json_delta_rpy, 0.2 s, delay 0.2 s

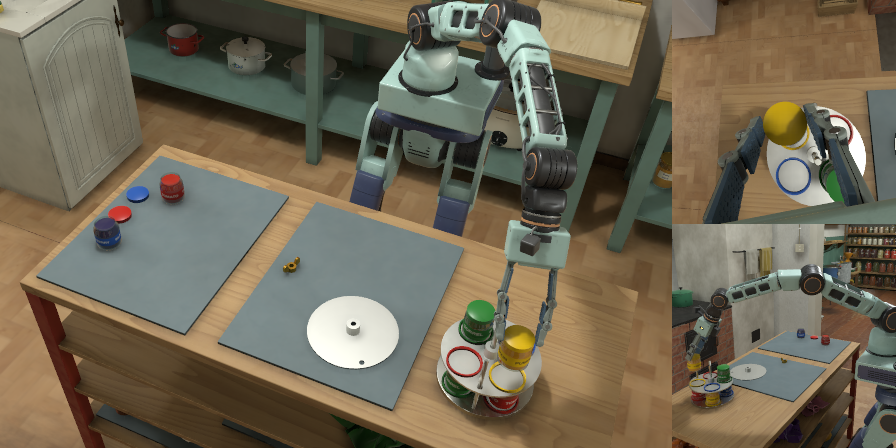R 720 399 1024, 49 12 -86, 23 -97 -1, 53. Base. Camera 1588 405 1999, -68 -28 -68, -40 91 3

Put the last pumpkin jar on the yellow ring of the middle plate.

{"arm": {"position": {"x": -0.5, "y": 1.2, "z": -15.3}, "rotation": {"roll": 0.0, "pitch": -0.3, "yaw": 0.5}, "grip": 0.29}}
